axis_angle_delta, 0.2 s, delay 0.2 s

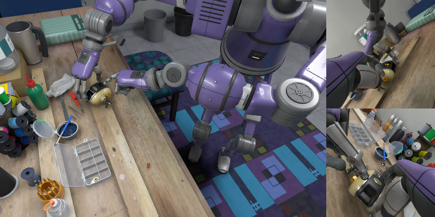R 378 -511 35, 0 0 -100, 99 -14 0, 67, tips 14 6 124, 24 91 125, 6 86 125, -10 41 57. L 379 -395 56, 11 -39 -91, -10 91 -40, 0, tips 33 -78 94, 29 -110 122, 6 -40 64, -10 -38 59. Camera 821 -125 579, -63 -18 -75, -34 94 6

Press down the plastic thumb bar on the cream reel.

right position: 0.1 -0.1 -0.1; rotation: 0.01 0.01 -1.00 13.4; gripper: 4.3; thumb: 0.1 2.1 -0.1; index: -0.2 -1.4 0.0; middle: 0.0 -0.9 -0.1; ring: 0.0 0.2 -0.1
left position: -0.2 -0.7 -0.4; thumb: 0.1 -0.1 0.1; index: 0.1 0.0 0.0; middle: 0.0 0.0 0.1; ring: 0.0 0.0 0.0
